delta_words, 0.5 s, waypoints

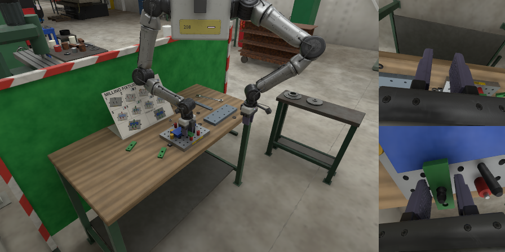R -16 786 1081, 0 100 1, 67 -1 74, 36. L 320 699 1062, 0 100 0, -67 0 -74, 28. Base. Camera 1739, 0 57 82, 100 1 0

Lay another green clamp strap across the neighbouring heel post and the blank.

R left 12 up 45 near 1 cw 1 open 8 L right 0 B500500500
